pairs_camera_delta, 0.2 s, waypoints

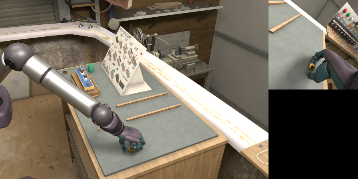R -13 247 1066, 0 85 52, 97 -13 22, 34, tips 15 22 125, 24 71 126, 6 71 126, -10 40 66, -21 39 59. Base. Camera 792, 0 -85 -52

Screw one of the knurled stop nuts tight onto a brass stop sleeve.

position x=+0 y=+1 z=+0 grip=-12 thumb thumb_x=+0 thumb_y=+6 thumb_z=+0 index index_x=+0 index_y=-7 index_z=+0 middle middle_x=+0 middle_y=-6 middle_z=+0 ring ring_x=+0 ring_y=+0 ring_z=+0 little little_x=+0 little_y=+0 little_z=+0
